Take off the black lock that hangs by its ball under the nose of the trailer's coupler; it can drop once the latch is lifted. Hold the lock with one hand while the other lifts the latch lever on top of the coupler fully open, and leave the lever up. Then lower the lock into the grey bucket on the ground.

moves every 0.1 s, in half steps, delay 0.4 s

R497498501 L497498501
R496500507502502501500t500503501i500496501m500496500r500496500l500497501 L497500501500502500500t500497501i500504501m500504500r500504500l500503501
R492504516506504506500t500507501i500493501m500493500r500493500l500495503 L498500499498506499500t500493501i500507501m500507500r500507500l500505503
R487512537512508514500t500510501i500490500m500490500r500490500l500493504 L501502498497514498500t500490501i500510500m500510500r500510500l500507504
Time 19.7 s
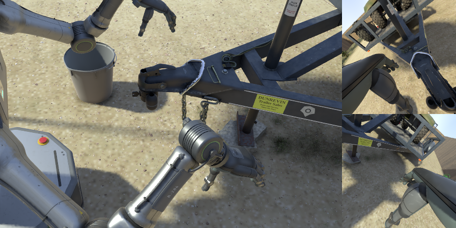C545 R543706390500600500595500533114t518487647i525624648m505625649r485625645l467623622e461698339 L489706572500600500405500467114t518513647i525376648m505375649r485375645l467377622e410716571

R480520560520512521500t500511500i500490500m500489500r500490500l500494503 L501504498494522499500t500489500i500510500m500511500r500510500l500506503
R470532585528516531500t500505500i500497500m500499500r500494500 L504504498492534498500t500490500i500510500m500511500r500511500l501506503
R463540604534520537500t500510501i500496501m500497500r500494500l500496502 L505506496489542498500t500490500i500510500m500511500r500511500l500505502
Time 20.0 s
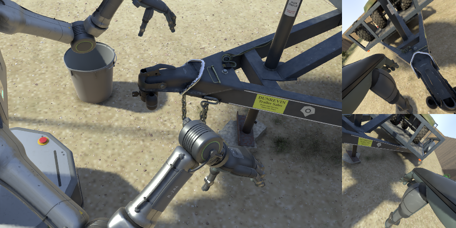C545 R543706390500600500595500532114t518488647i525623649m505624649r485624645l467622623e461698339 L489706572500600500405500468114t518512647i525377649m505376649r485376645l467378623e410716571

R458544615538524542500t500501500i500499500m500498500r500499500l500498501 L507508492486550496500t500489500i500510500m500511500r500511500l500506502
R458548620541524544500t500503500i500497500m500495500r500497500 L507510492484556495500t500489500i500510500m500511500r500511500l500509502
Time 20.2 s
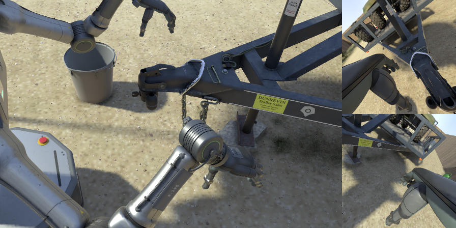C545 R542707392497600503595502531105t518494648i525616650m505618649r485618645l466618625e462699340 L489706571500600499404500470104t518506648i525384650m505382649r485382645l466382625e410716572

R457550621540524545500i500498499m500496500 L507510492484560495500t500490500i500511500m500511500r500511500l500510501
R454552622540524545500t500506500i500498500m500498500 L507510492484560495500t500491500i500511500m500511500r500511500l500510500
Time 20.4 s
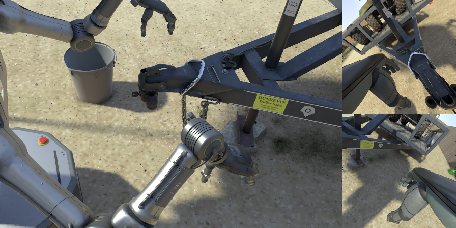C545 R540709398490599510596507527094t518500648i525611649m505613649r485612645l467612628e463702344 L490707571500600498402500478091t518499648i525390649m505390649r485389645l467388628e408715574

R454552622540526545500t501520500i500491501m500494500 L510508492484560495500t500491500i500505500m500505500r500505500l500510500
R454554622543526545500t500500499i500499500m500499500 L510508492483560494500t500493500i500504500m500505500r500505500l500505500
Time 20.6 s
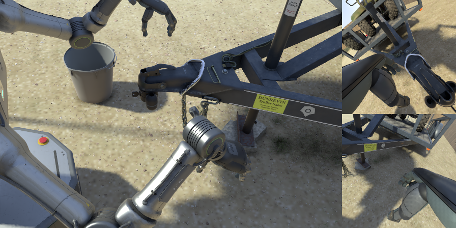C545 R536713408480596521596516522089t518504649i525610650m505612649r485610645l467611628e464705350 L490707570500600495400500491078t518493648i525397649m505396649r485396645l467391629e407714578

R454554622540526545500t500494499 L511510490484560492500t500498500i500503500m500503500l500505500
R454554622539524547500i500504499 L510510492482558491500t500501500i500501500m500501500
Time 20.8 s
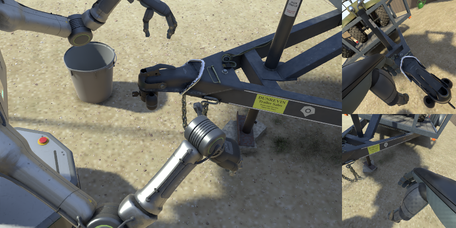C545 R532717418470589534595525518088t518504648i525609650m505610649r485609645l467610629e464709355 L491709569500600491400500508065t518486648i525403649m505403649r485403645l467398630e405713581

R451554623535524550500 L508510491482554487500t500494499i500505500m500502500
R453554624531522554500t500498500i500501500 L508510491481548481500t500498500i500501500m500501500
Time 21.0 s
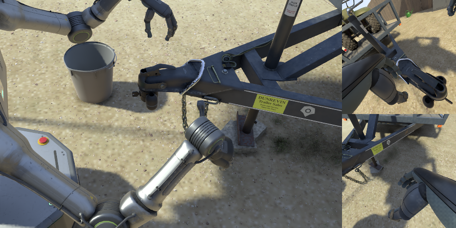C545 R528721428462580545592536515079t518510649i525606650m505608649r485609645l467610629e464714361 L492710569498599487403502525053t518481648i525409649m505409649r485409645l467404630e405711583

R452554625525520555500 L506512490476540474500t500495499i500503499
R451556627520518559500 L505514491471532466500t500501500i500499500
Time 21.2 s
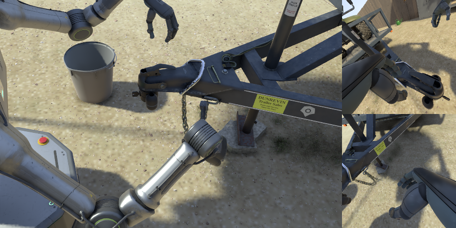C545 R524725439456569557588546513079t518509648i525606650m505607649r485609645l467610629e461720366 L493711568497598483409505541049t518478648i525411649m505411649r485410645l467407630e405709584

R449556626518518560500 L504516493467524461500
R449556626517518561500 L504518493465518458500
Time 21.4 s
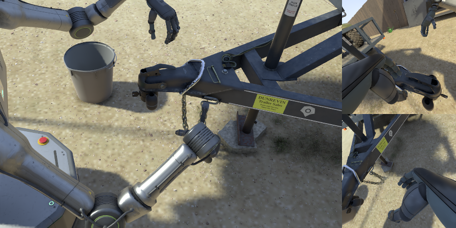C545 R521729449451556567582556513085t518505648i525607649m505608649r485609645l467610629e459725372 L493711567497598478417509554048t518478648i525412649m505411649r485411645l467409630e406707585

R449556626517518561500 L505518491462514454500
R448556628517516561500 L505520491461512453500t500501500
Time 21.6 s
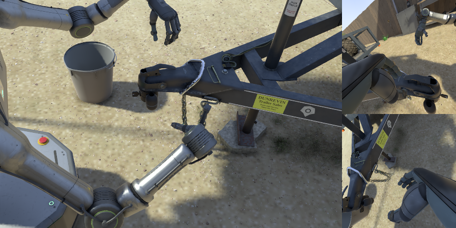C545 R517733460448543574573567513086t518504648i525608649m505608649r485609645l467610629e457729380 L494712566500596473425518564044t518475648i525414649m505413649r485411645l467409630e406706585

R448556628519516561500 L505520491461512453500
R448554628518516560500 L505520491462512454500
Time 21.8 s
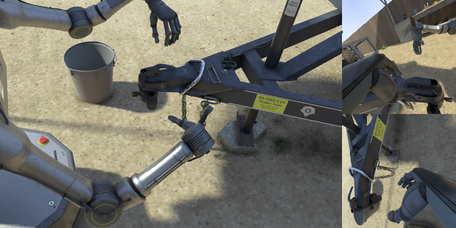C545 R513737470445529578561578514086t518504648i525608649m505608649r485609645l467610629e454733388 L495714564507593464433531567044t518475648i525413649m505413649r485411645l467409630e404708586

R448552620517516557500 L504518493467510459500
R451548611514514553500 L504516493471510464500
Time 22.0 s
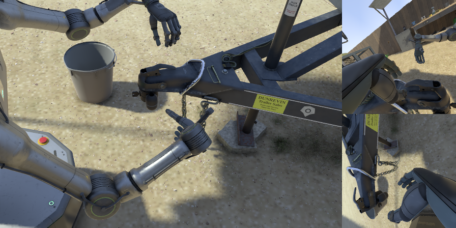C545 R509741480445516582548587515086t518504648i525608649m505608649r485609645l467610629e451736396 L496715563516588455441545566045t518475648i525413649m505413649r485411645l467409630e401711586

R459538590511512544500 L504512493477508472500
R471528567508510533500 L503508495484506481500
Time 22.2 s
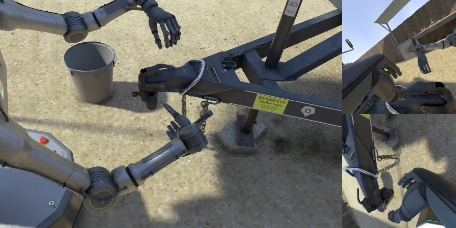C545 R505745491447502585533593518086t518504648i525608649m505608649r485609645l467610629e448738403 L497716562525579445450560563045t518476648i525413649m505413649r485411645l467409630e398714586

R482516541505506519500 L500502496491502488500
hold
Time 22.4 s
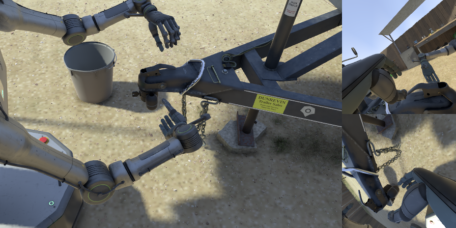C545 R501749501451489587518596522086t518504648i525608649m505608649r485609645l467610629e445739410 L498718561533570436460571558045t518476648i525413649m505413649r485411645l467409630e397717585

R496502507
L499498497
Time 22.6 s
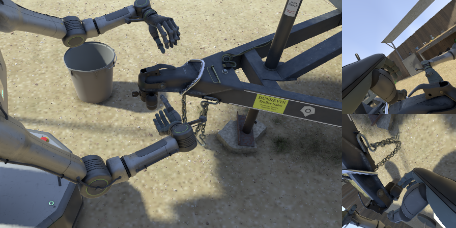C545 R497752510457479588505597525086t518504648i525608649m505608649r485609645l467610629e442740416 L498719561537562430468579553045t518476648i525413649m505413649r485411645l467409630e398718583

hold
hold
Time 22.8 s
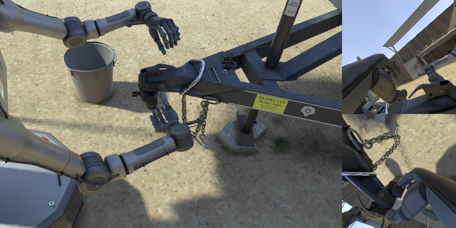C545 R496754514460475588498596527086t518504648i525608649m505608649r485609645l467610629e441741419 L499719560539557428472582550045t518476648i525413649m505413649r485411645l467409630e398718583

hold
hold
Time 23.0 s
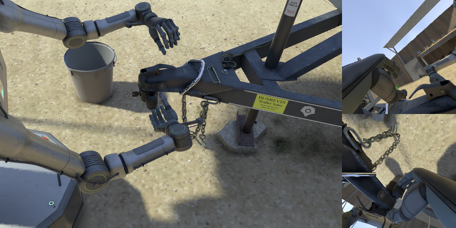C545 R495754515461474588497596527086t518504648i525608649m505608649r485609645l467610629e440741419 L499719560540557428473582550045t518476648i525413649m505413649r485411645l467409630e398718582

hold
R499496497 L498496496
hold
R498496496 L498496496
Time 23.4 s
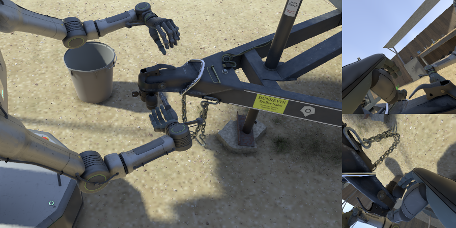C545 R495754515461474588497596527086t518504648i525608649m505608649r485609645l467610629e440741419 L499719560540557428473582550045t518476648i525413649m505413649r485411645l467409630e398718582

hold
hold
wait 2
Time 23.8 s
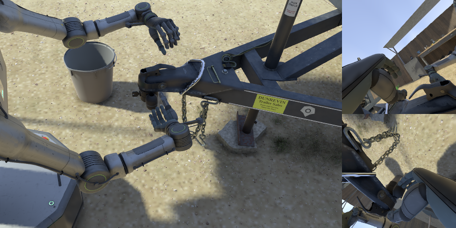C545 R495754515461474588497596527086t518504648i525608649m505608649r485609645l467610629e440741419 L499719560540557428473582550045t518476648i525413649m505413649r485411645l467409630e398718582

R500510500e504510500 L499508497e507508497
R500526500e503526502 L499526497e507524497
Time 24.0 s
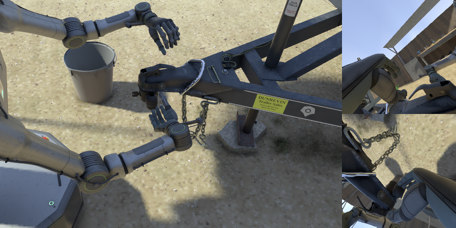C545 R495754515461474588497596527086t518504648i525608649m505608649r485609645l467610629e440741419 L499719560540557428473582550045t518476648i525413649m505413649r485411645l467409630e398718582

R500544500e503542502 L499544497e507540497
R498552499e502550501 L498552499e507548497
R499548497e503552499 L498548499e505550499
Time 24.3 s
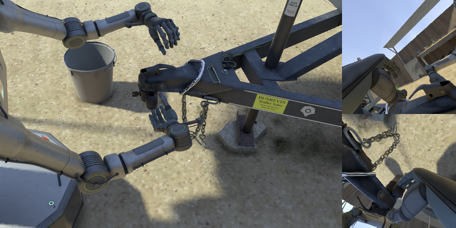C545 R495754515461474588497596527086t518504648i525608649m505608649r485609645l467610629e440741419 L499719560540557428473582550045t518476648i525413649m505413649r485411645l467409630e398718582

R499534497e503540499 L498534499e505538499
hold
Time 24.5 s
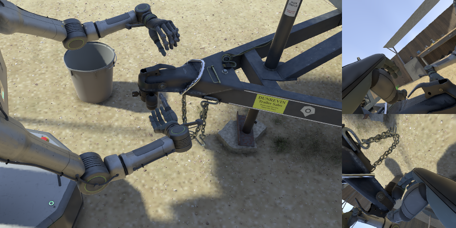C545 R495756515461474588497596527086t518504648i525608649m505608649r485609645l467610629e440742419 L499721560540557428473582550045t518476648i525413649m505413649r485411645l467409630e398720582

hold
hold
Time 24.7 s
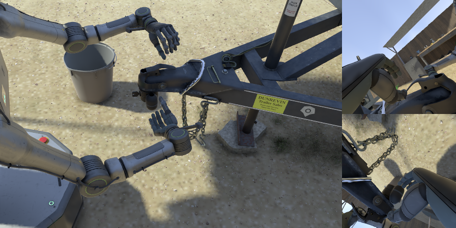C545 R495761515461474588497596527086t518504648i525608649m505608649r485609645l467610629e440746419 L499726560539557428473582550045t518476648i525413649m505413649r485411645l467409630e398724582

hold
R493500508 L499500490
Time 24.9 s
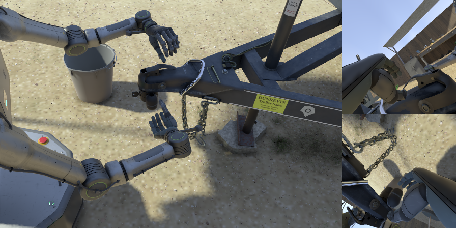C545 R495764515461474588497596527086t518504648i525608649m505608649r485609645l467610629e440750419 L499729560540557428473582550045t518476648i525413649m505413649r485411645l467409630e398728582

R486502515 L501502479500498500500
R476504528 L504504467500496500500
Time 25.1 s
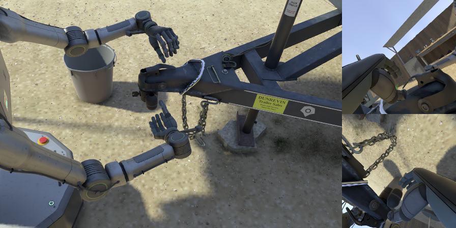C545 R495764515461474588497596527086t518504648i525608649m505608649r485609645l467610629e440751419 L499729560540557428473582550045t518476648i525413649m505413649r485411645l467409630e398729582

R469504535499502502500 L504506458
R468504541 L507504458501496498500
R470502542 L509504459501496498500
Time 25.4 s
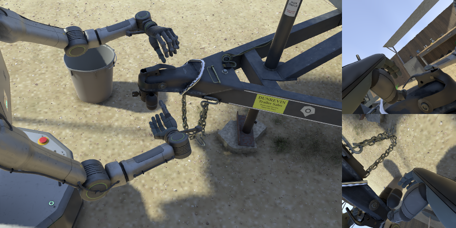C545 R495764515461474588497596527086t518504648i525608649m505608649r485609645l467610629e440751419 L499729560540557428473582550045t518476648i525413649m505413649r485411645l467409630e398729582

R473502540 L513502463
R476500539 L515502464
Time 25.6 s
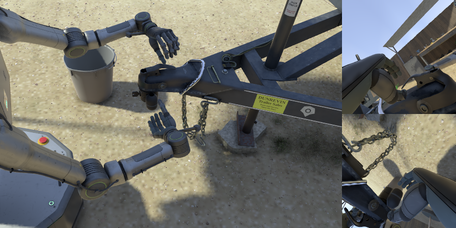C545 R494765517461474588497596527086t518504648i525608649m505608649r485609645l467610629e439752421 L499730558540557428473582550045t518476648i525413649m505413649r485411645l467409630e398731581

R480500537 L517500468
R483498536 L516498470
